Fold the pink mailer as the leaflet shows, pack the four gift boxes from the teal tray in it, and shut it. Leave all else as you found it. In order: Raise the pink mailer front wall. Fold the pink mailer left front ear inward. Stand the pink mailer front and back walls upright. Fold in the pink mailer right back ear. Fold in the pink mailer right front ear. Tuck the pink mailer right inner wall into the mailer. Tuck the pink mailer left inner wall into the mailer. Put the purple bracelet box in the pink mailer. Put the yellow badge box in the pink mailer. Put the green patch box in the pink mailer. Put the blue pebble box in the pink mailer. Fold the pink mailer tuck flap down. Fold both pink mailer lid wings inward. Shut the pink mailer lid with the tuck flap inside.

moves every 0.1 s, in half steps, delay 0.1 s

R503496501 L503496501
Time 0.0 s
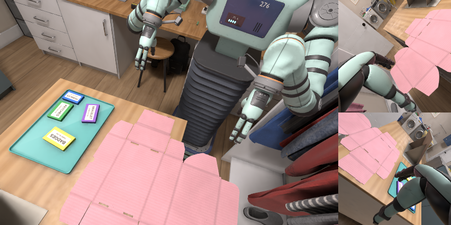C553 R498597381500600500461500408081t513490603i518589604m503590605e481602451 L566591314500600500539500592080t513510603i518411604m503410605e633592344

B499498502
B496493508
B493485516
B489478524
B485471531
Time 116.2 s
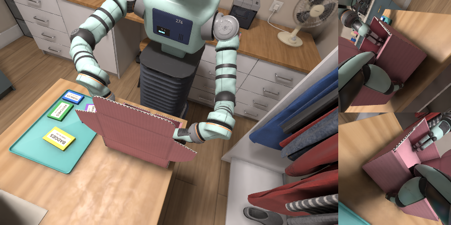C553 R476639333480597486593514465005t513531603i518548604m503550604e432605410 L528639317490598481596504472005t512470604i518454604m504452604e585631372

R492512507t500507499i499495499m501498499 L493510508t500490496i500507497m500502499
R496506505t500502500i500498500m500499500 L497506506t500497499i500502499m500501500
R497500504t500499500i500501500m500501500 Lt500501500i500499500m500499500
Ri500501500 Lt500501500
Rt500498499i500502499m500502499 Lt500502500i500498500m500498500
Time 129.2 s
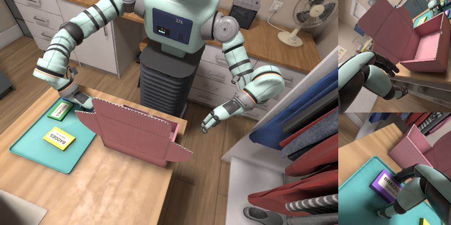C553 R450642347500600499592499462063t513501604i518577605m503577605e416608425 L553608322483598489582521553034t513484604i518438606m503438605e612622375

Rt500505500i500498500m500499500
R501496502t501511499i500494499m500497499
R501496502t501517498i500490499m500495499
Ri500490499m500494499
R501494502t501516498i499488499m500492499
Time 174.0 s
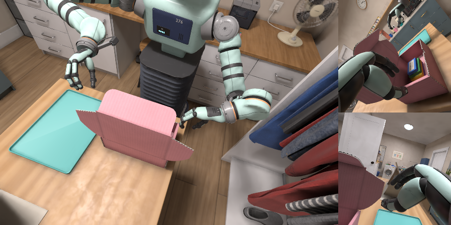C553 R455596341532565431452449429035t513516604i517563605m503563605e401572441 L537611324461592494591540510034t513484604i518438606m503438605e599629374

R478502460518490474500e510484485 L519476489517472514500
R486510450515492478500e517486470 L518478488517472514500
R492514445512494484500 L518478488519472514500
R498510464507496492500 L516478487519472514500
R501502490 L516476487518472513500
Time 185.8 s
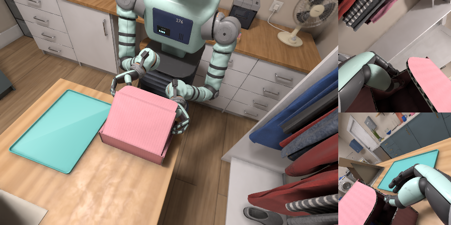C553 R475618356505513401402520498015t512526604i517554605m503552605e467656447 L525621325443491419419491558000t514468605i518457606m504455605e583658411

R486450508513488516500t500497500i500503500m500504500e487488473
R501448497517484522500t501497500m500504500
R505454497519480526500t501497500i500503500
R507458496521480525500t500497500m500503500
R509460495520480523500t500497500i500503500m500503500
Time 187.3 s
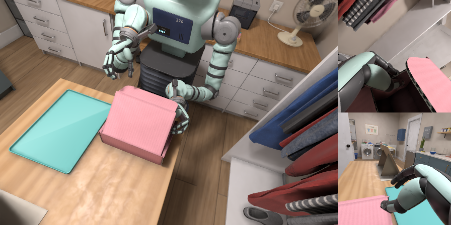C553 R482592353523571433420474445041t512512604i517566605m504566605e464633417 L525621325443491419419491558000t514468605i518457606m504455605e583658411

R530488481520478523500t500496500i500504500m500504500e500460470
R532490480519478526500t500498500i500502500m500502500e493456472
R532494480519480526500t500496500i500504500m500504500e494458473
R529498479520480523500t500498500i500502500m500502500e502462478
R529500479520478523500t500496500i500504500m500504500e504462479
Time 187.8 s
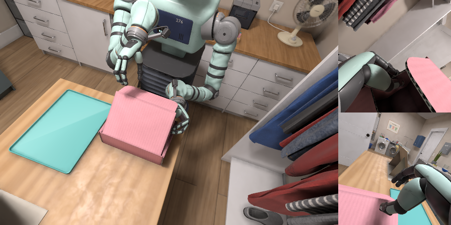C553 R490591347515587453441470425050t512508604i518571605m504571605e464622408 L525621325443491419419491558000t514468605i518457606m504455605e583658411

R531500478520478523500t500498500i500502500m500502500e493456479
R531504478520480523500t500496500i500504500m500504500e477446476
R528506477520480523500t500498500i500502500m500502500e468436476
R531512474518480520500t500495500i500504500m500504500e473436481
R533516473514484517500e485442485
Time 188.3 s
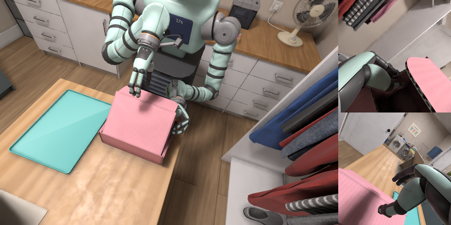C553 R499593341500596473464475410059t512504604i518575605m503575605e462608402 L525621325443491419419491558000t514468605i518458606m504455605e583659411

R520510482508490509500e491466491
hold
R499498503
hold
R499500503502500499500
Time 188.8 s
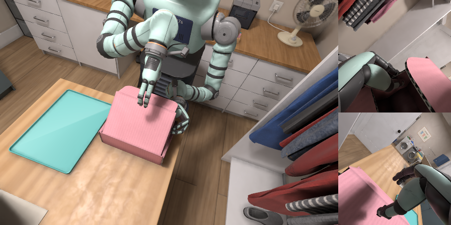C553 R503596337494598480473479406065t512500604i518578606m503578605e460600400 L525621325443491419419491558000t514468605i518458606m504455605e583659411

R499512503513502495500e497490499 Lt499483493i499509496m499505498
R499524503525504491500e494480497
R498528505529504491500e493474495
R498528505529504491500e493474495
R499526503529506491500e495472496
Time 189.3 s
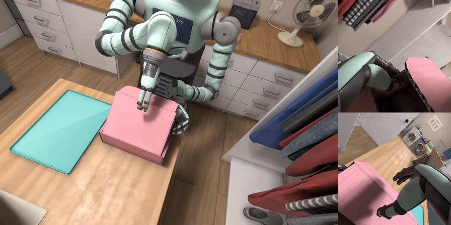C553 R503601337499600496470495405065t512500604i518578605m503578605e459597399 L525621325443491419419491558000t514468604i519458605m503455605e583658411

R497526504529506491500e498476497 Lt500487495i498506497m500504498
R497514504517502493500e499486498 Lt500495498i499502499m500501499
Lt500501500i500499500m500499500
Lt500501500i501499500m500498500
R500500504500500500500 Lt500501500i501498500m500498500
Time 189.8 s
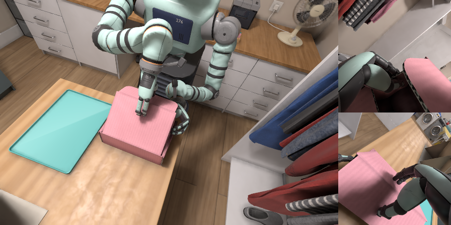C553 R503606338505599515467515407066t512500604i518578605m503579605e459592399 L525621325443491419419491558002t513470605i519456606m503454605e583658411

Lt500502500i501498500m500497500
Rm500499501 Lt500505500i500492500m500494500
R499498503 Lt500506500i499491500m500494500
Lt500503500
Li499497500
Li499499500
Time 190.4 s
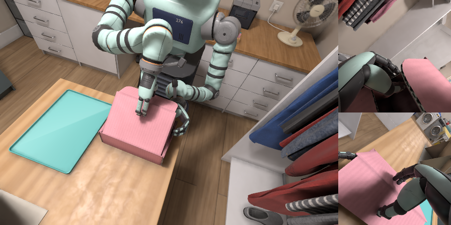C553 R503606338505599515467515407066t512500604i518578605m503578605e459592399 L525621325442491419419491558015t513475605i519447605m503447605e583658411

Lt499500500
L501496506
L512496521
L526496538
L538498556e522514561
L550500561
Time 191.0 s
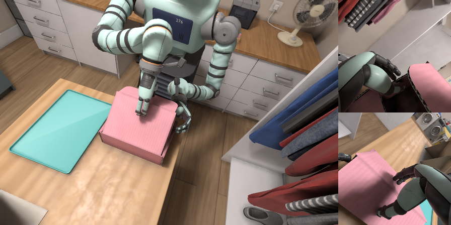C553 R503606338505599515467515407066t512500604i518578605m503578605e459592399 L528621329442491419419491558016t512475605i518447605m503446605e586659415

L568496535e543504556
L576490505e534500545
L549492498e516500528
L516496500
Rm500500499
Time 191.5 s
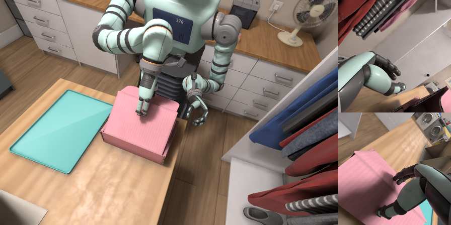C553 R503606338505599515467515407066t512500604i518578605m503578606e459592399 L544620337442491419419491559016t512476605i518446605m503446605e594661430

hold
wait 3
R498496505
hold
hold
L500482484506510490500e498498476
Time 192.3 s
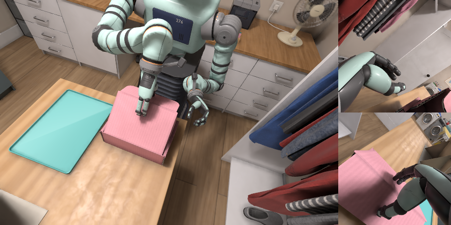C553 R503606338505599515467515407066t512500604i518579605m503579605e458592399 L544621336442491419419491558016t512476605i518446605m503446605e594661430

Rm500500501 L500468463512520480500t500502500i500498500m500498500e506492442
L494466457514522476500e518484417
Ri500499500 L489468456516522475500i500498500e523474407
Rm500499500 L483470457516524475500t500503500i500496500m500497500
L477474458516524475500t500502500i500498500
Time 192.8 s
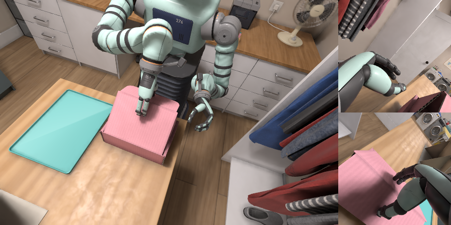C553 R503606338505599515467515407066t512500604i518579605m503579606e458592399 L542615327430510429428497570020t512477605i518445605m503445605e597657414

L473478460516524475500t500505500i500495500m500495500
L470480459515524473500t500502500i500499500m500498500e508454415
L469484460513522474500t500506500i500495500m500495500e505450419
L467488461514522476500t500501500i500499500m500499500e499448425
L464490460516524475500t501506500i500494500m500494500
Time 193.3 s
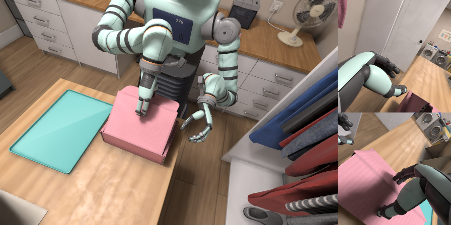C553 R503606338505599515467515407066t512500604i518578605m503579605e458592399 L535611315422536449446501584029t512482605i518440605m503440605e600646391

L462492461516524475500t501501500i500499500m500499500
L462496464516522475500t500506500i500494500m501494500
Rm500499500 L460502465516522475500t500501500i500499500m501499500
L460506465513524474500t500506500i500494500m500494500
Rm500498500 L459510468513524474500t500501500i500499500m500499500
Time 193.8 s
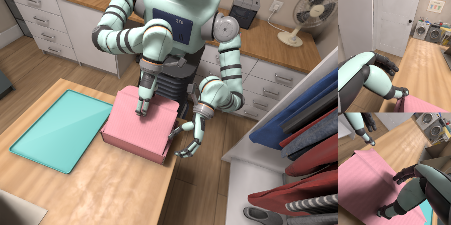C553 R503606338505599515467515407066t512500604i518578605m503579605e458592399 L524612305425560474466498594040t513487605i518434605m504434605e596632374

L460514470516522475500t500507500i500494500m500494500
L462518473516522475500t500502500i500498500m500498500
L461524476514522476500t500507500i500493500m500493500
L463530479514522476500t500503500i500497500m500497500
L468536484513522474500t500507500i500494500m500494500
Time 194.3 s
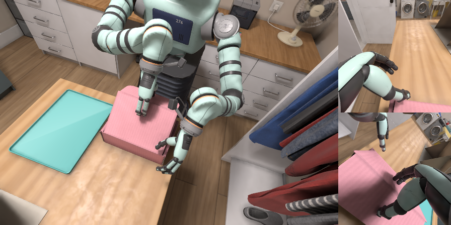C553 R503606338505599515467515407066t512500604i518578605m503579605e458592399 L514618297438578500486489598051t512492605i518429606m504428605e585619364

L474544490512520477500
L482550501507512487500
L492548507
L499530507
hold
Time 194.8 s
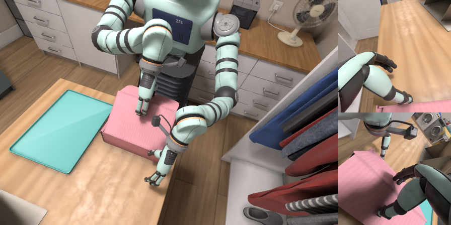C553 R503606338505599515467515407065t512500604i518578605m503578605e458592399 L508631295451586515499482598063t513499605i518423606m503423605e577616362

Rt501501501 Lt500501499
Rm500501500 L497496504
hold
Lt499502499
hold
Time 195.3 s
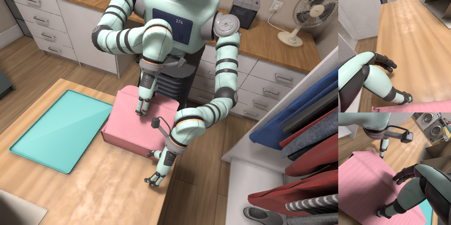C553 R503606338505599515467516407066t512500605i518578605m503578605e458592399 L508632295451586515498482598062t513498604i518423606m503423605e577617363

R503498505492500502500i500499500m500499500
R510504506477500508500t501506501i500495501m500497500e486506503
R511508508469500510500t501507501e478510505 Lt500503500
R504508507467500511500e479520507
R500510504467500511500t501504500i500498500
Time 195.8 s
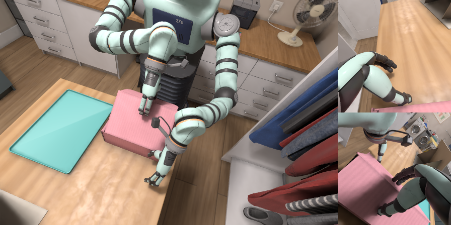C553 R505608338499600497467497406059t512503605i518574606m503576605e456593399 L508632295451586515498482598063t512498604i518423606m503423605e578617363

R499510503467500511500
R499508503471500509500t501502500m500499500 Lt501502500
R498506501477500508500t501503500i500498500m500498500
R498506501479500507500
R498506501479500507500t501504500m500498500
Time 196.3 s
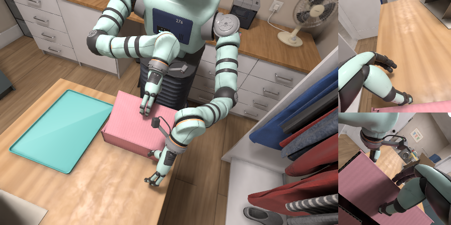C553 R504610337490595471469469410055t512506605i518572606m503574605e452599401 L508632295451586515498482598064t513499604i518423606m503423605e577617363

R499508503479500507500i500498500m500498500
R498512505479500507500t501504500m500498500
R500516509479500507500i500498500m500498500
R501520511479500507500t500504499i500497499
R500522512481500506500m500497499
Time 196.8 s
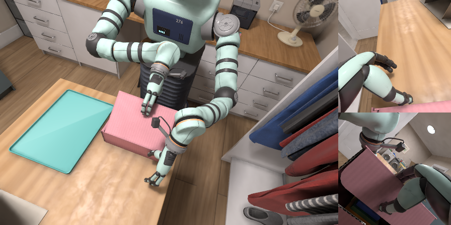C553 R505613338484586452472450418050t513509605i517570606m504571605e449603403 L508632295451586515498482598064t513499604i518423606m503423605e577617363

R501520511485502506500t500505499i500495499m500496499 Lt500501500
R501520511489502504500t500506500i500494500m500496500
R501518511490500503500i500494500m500496500
R500514509
R499506507498500501500e497496499
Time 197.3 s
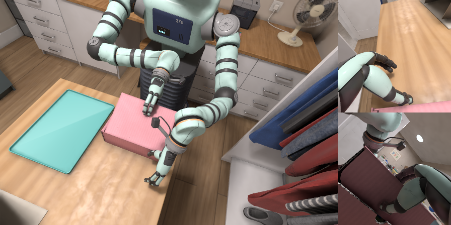C553 R505618340480579442475439425047t513510604i518569605m504570605e449608404 L508632295451586515498482598065t513500604i518423606m503423605e577617363

hold
Lt500499500
hold
R498498505505498497500t500502500i500497500m500498500
R499498510518494495500t500499500i500500501m500499500
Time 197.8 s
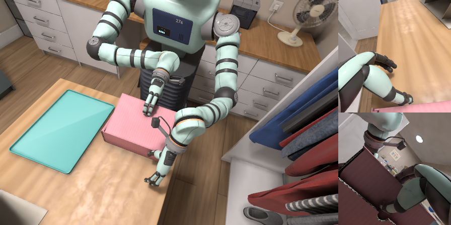C553 R505619340480579442475439425047t513510605i518569605m504570605e448607404 L508632295451586515498482598064t513499604i518423606m503423605e578617363

R500498512524492494500i500501500m500501500
R501498513526492493500t500499500i500501500m500501500
R502504515521494493500t500499500m500501500
R502514515t500497500i500501500m500501500
R503522517t500493500i500505500m500505500e494508506
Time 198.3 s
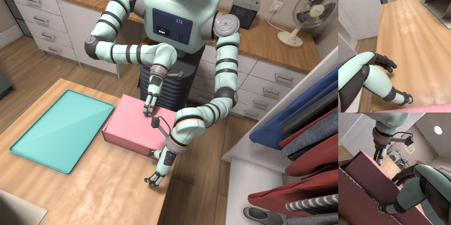C553 R506620343489590457477456413053t513508605i518574606m503574605e447607405 L508632295451586515498482598064t513499604i518423606m503423605e578617363

R504528519t500490500i500508500m500509500
R503528517t500494500i500505500m500505500
R502528512t500493500i500507499m500508499
R500526509t500494500i500506499m500507499
R499522507t500494500i500505499m500506500
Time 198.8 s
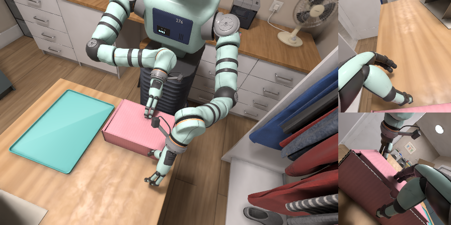C553 R507628347489590457477456413076t513497605i518585605m503586605e446611407 L508632295451586515498482598064t513499604i518423606m503423605e577617363

R500514504
R499506503
Ri499499500m500499500
Ri499498501m500497501
Ri499497501m500496501
Ri500496501m500495501
Ri500496501m500494501
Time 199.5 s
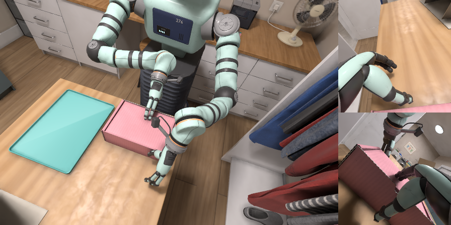C553 R507631348488589457477455414081t513493604i517589604m503591604e446613408 L508632295451586515498482598064t513499604i518423606m503423605e577616363

R492476502502498499500i500495501m500494501 L500476500
R482434508504492500500i500495502m500493501e474464494 L503440498
R467406514504490500500i500498501m500497500e460450497 L508418502
R453404522502490499500i500500501m499500500e447454507 L518412513
R439412527502490499500m500501500e435458518 L529416523
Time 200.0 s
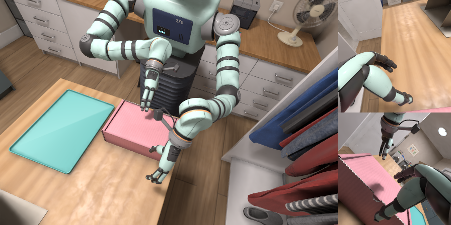C553 R502617349491590458482457411079t513493604i518585606m504584605e441607407 L510619295451586515498482598064t513499604i518423606m504423605e577611361

R429420528502488499500e429460528 L535424531502500499500
R423428530503488501500i500501500e423462538 L540428535
R419434531503490501500 L543434540
R437448526502492499500 L548438544
R471474514 L552442549
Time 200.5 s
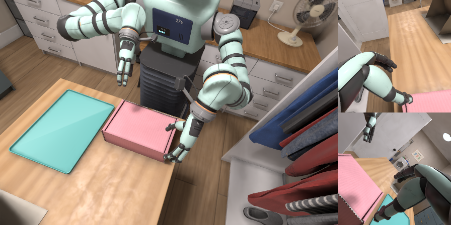C553 R482597357496591459492459409080t513493604i518586605m504585605e421596415 L520600304451586515498482598064t513499604i518423606m504423605e585604359

R493492504 L542456538
L521480518
hold
hold
L497496504
